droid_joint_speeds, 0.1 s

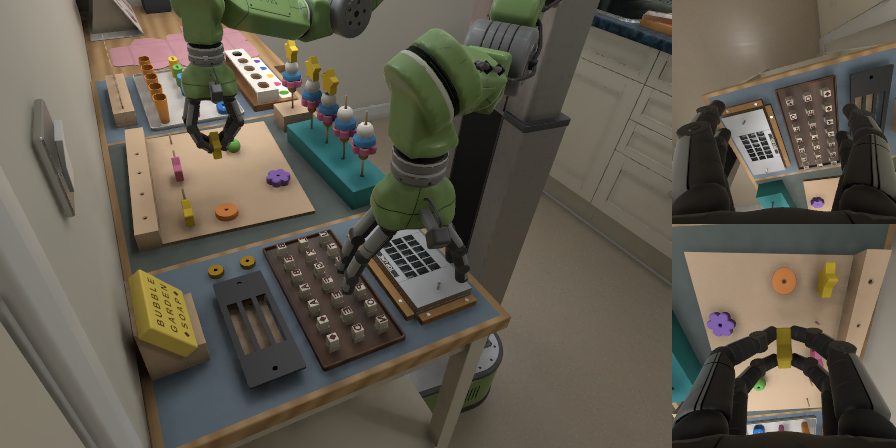R joints -22 4 44 61 133 133 150, 524 -15 128, 6 5 -100, 100 6 6, 9, tips 18 -12 146, 18 13 146, -18 12 146, -18 -13 146. L joints 41 -34 78 65 125 141 -106, 347 425 147, 0 0 -100, 98 -18 0, 126, tips 18 74 147, 18 -74 147, -18 -74 147, -18 74 147. Torso joints 841. Base. Camera 581 799 576, -27 -72 -64, -94 34 2

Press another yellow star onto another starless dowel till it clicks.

[-0.19, -0.85, 0.59, 0.55, -0.41, 0.55, -0.28, 1.00, 0.000, 0.000, 0.000, 0.000, 0.000, 0.000, 0.000, 0.000, 0.000, 0.000, 0.000, 0.000, -0.01, 0.07, -0.19, 0.05, 0.11, -0.15, 0.12, 0.00, 0.000, 0.000, 0.000, 0.000, 0.000, 0.000, 0.000, 0.000, 0.000, 0.000, 0.000, 0.000, 0.047, 0.000, 0.000, 0.00]
